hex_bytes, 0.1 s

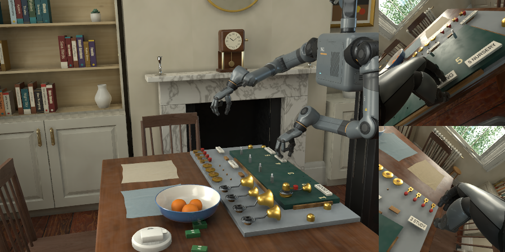R 158 414 1947, 0 100 1, -98 0 -20, 30, tips 17 24 124, 26 70 125, 6 70 125, -13 40 67. L 447 592 1754, -2 100 0, 98 1 19, 29, tips 16 -24 124, 26 -69 124, 6 -69 124, -13 -40 67. Base. Camera 654, -1 24 97, 100 3 0

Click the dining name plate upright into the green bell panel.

800800800800800800B068008008008008008008008008008008008007FF7C27D5800800800AA18008008008017F480A800800800800800800800800800
